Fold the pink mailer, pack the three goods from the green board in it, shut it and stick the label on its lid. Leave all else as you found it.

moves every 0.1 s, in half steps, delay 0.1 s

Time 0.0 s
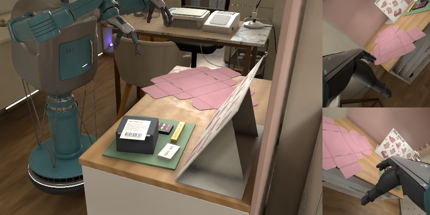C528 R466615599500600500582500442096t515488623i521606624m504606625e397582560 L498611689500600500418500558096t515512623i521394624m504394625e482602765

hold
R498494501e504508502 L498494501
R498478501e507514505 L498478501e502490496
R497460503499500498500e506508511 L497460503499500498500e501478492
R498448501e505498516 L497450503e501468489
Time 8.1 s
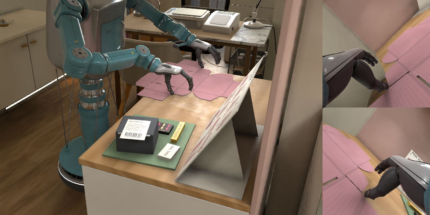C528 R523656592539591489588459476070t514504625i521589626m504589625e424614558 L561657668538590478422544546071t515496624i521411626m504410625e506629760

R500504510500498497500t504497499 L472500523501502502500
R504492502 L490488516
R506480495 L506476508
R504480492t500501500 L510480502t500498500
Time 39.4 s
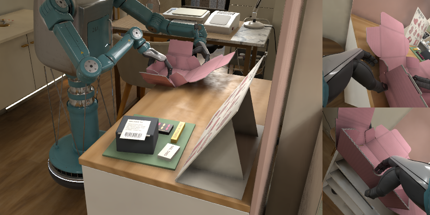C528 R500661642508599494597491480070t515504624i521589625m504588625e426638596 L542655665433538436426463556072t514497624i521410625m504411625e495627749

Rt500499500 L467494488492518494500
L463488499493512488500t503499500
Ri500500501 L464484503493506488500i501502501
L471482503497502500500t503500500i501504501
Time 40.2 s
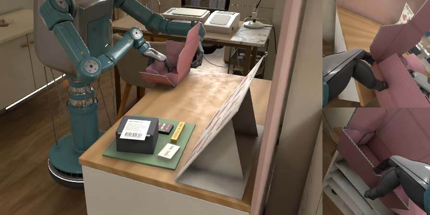C528 R500661642509599494597490480071t515503624i520589625m504589625e426638596 L533649665426530440433457561071t516495625i521410625m504408625e494628752

Ri501498500 L498484494505472537500t500496500i500501500m500502500e492504528
L496486495503466536500t500496500
Rt500500501 L496486493507464533500
Ri500499501 L495490491512464524500
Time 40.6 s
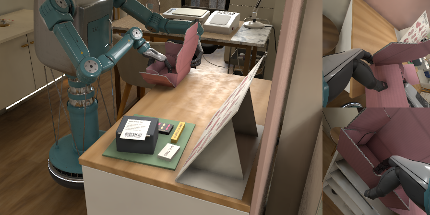C528 R500661642508599494597491480070t515504624i521589625m505588625e426638596 L533645663436515425435438543071t514494624i521411625m504404625e493629758

L491492489517462512500
Rt500501500 L486498486523462499500
Rt500505500i500497500m500498500 L483504483524462491500
Rt500507500i501496500 L482510484522462482500
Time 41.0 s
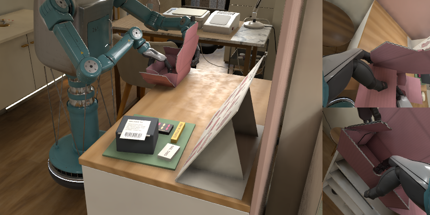C528 R500661642509599494598490480071t515503625i520590626m505589625e426638596 L532644661455524414429432518071t514494624i521411625m504403625e492628763

L480518485520466474500
L480526488519478469500
L481532490520490468500t500499500i500499500
Rt500501500 L483534495519502464500t499500500
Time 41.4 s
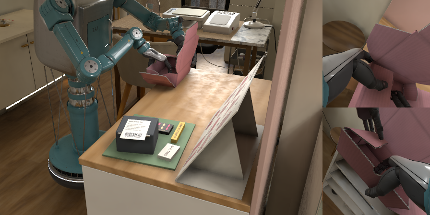C528 R500661642508599494597491480066t515508625i521589625m505588624e426638596 L530649658482545413413451493069t517493624i521411625m505406625e490630764

Rt500499500i500498500 L486530499515508462500t498501500m499503500
Rt500497500m499500501 L490520500509508477500i500499500
Ri500499501 L493510501
Rt500497500 L496506501t497501500
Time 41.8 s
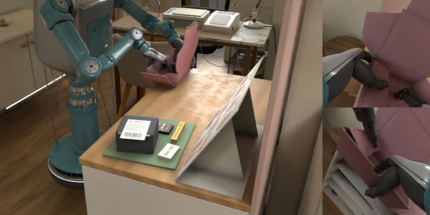C528 R500661642508599494598491480068t515506625i521589625m505588624e427638596 L529652658487554417406467494070t518493625i521410625m505407625e488632764

L496506501500500500500
Ri501500500 Lt497501500
Lt497500500
R495524497t500499500 Lt498498500i500502500m499503500
R497502503499500511500m500501501 Lt498496500m499504500
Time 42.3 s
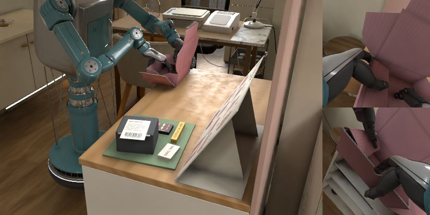C528 R500661642509599494598490480070t515504624i521589625m504588625e427638596 L529652658487554417406468493071t518494625i521410625m505406625e488632764

R496478508500496510500e522486505
R499458514502494506500t501502500i500497500m500499500e525480503 Li500502501m500504500
R499450514507492502500t500501500i499500500m500501500 Lt498498500i500501500
R500460510518486500500i500501500m500501500
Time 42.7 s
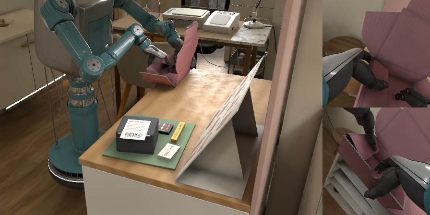C528 R500657643505600495598494482070t515504625i521589625m504589625e430636596 L529652658487554417406468494069t517493625i521412625m504408625e488632764

R502472506532482498500i500501500 Lt498499500i500499500
R501480502537478495500
R503482503539476494500 Lt498500500m499502500
R505484506537478495500
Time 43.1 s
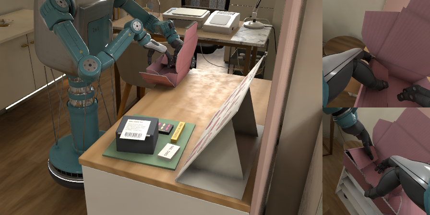C528 R500650646506599515600494494070t515504624i521589625m504590625e426635592 L528652658487554417406468494069t517493625i521411626m505408625e488632764

R509486514533482496500
R514494530519490498500
R517502540507496499500 Lt498498500m500502500
R511510532
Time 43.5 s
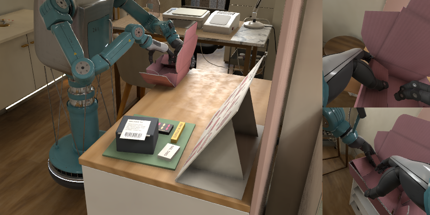C528 R502647651506593537599491506070t515504624i521589625m504590625e424637592 L528652658487554417406467494069t517494625i521411626m504408625e488632764

R506518513
R501522504
R501520504 L501500502498502504500
L508492509492512519500
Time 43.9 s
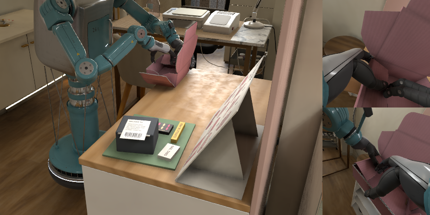C528 R504650655506592538599491506070t515504624i521589625m504590625e424638594 L528653658487554417406467494069t516493625i521411626m504409625e488632765

R500506500 L512482518486518530500t499500500
L517478527483518527500t500504500m500502500
L518482532484514518500t500503500m500502500
L511490522490508510500m500502500
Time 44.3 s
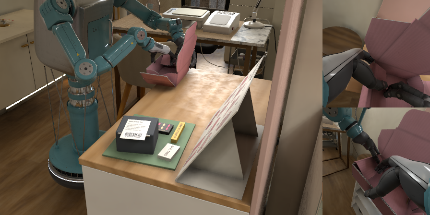C528 R504651655506592538599491506070t515504624i521589625m504590625e423638594 L530650661470544415412452507068t515493625i521411626m504409625e490627769

Lm500502500
hold
R500500500 L501500502m500503500
L507498518496500498500
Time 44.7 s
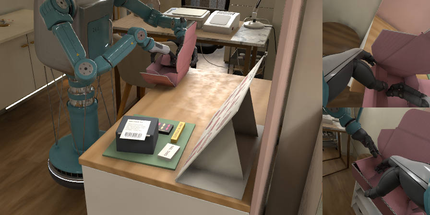C528 R504651655506592538599491506070t515504624i521589625m504590625e423638594 L531648664465539415415449512070t515495625i521411626m504410625e490625771

R500498503 L513498535492502494500
L512500531492502494500m500501500
Lm500499500
Rm500499500
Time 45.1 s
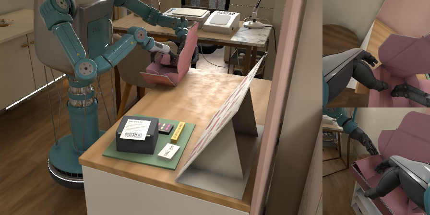C528 R503650655506592538599491506071t515504624i521589625m504590625e423638594 L533647669465536413413452515068t515495625i521411626m504412625e488624776

Rt501500500 L500500500
Rt501498500i500502501m500501500 L500500503t500499500i500501500m500502500
R497502500t501492500i500508501m500507500 L483496517507516487500t500494500i500506500m500508500
R493502501500498500500t500493500i500509500 L462490536513534469500t500489500i500511500m500512500
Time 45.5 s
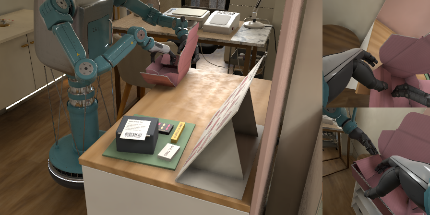C528 R503650655506592538599491506071t515504624i521590625m504589625e424638594 L533647670465536413413452515069t515495625i521411626m504412625e488624776

R491502502500496500500i500507499 L457484543514546457500t500489500i500511500m500512500
R491502502 L462482536513550456500t500490500i500511500m500505500
R493502501500496500500 L475478520513552456500t500497500i500505500m500505500
R493502501t500501500i500498500 L485476507512556454500t500497500i500504500
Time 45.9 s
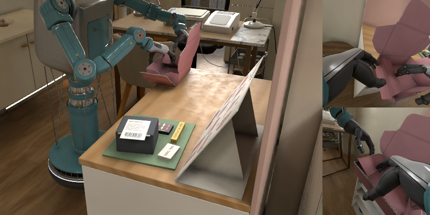C528 R502651655506592538599491508087t515497624i521601625m504596625e422639593 L524645679453557432412478542042t515482625i521425626m504425625e488617784

R494502502i500496500 L490474500510558453500t500500499m500501500
L493474498510556453500t500492499i500507499m500502499
Ri500496501 L495482491505556452500t500497500i500501500m500501500
Ri500496501 L496492483501554450500t500494499i500503499m500503499
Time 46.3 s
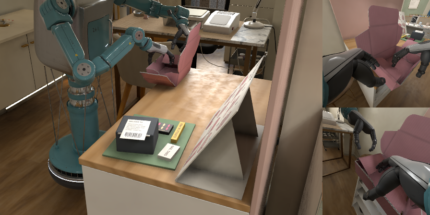C528 R501651655506592538599490508085t515498624i521600624m504596625e422639593 L522641680453576454429499570037t515480624i521429626m504427625e491615781

Ri500495501 L497498474495554450500t500501500i500497500m500500501
L500502472495554450500m500499500
Ri500496501 L502506467492554449500
Ri500496501 L502512467491554451500
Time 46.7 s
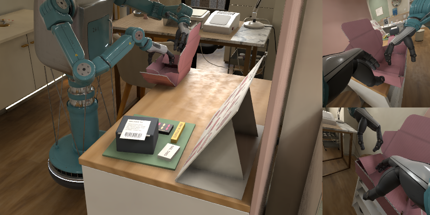C528 R501651655506592538599490508084t515498624i521597625m504596625e422639593 L522640675471591470472522593035t515477624i521428625m504428625e496617771

L505524465484552451500
R499500498 L509534464478550454500
R493494482494502502500 L506534469495536468500
R487488462488506504500 L501522479519518482500
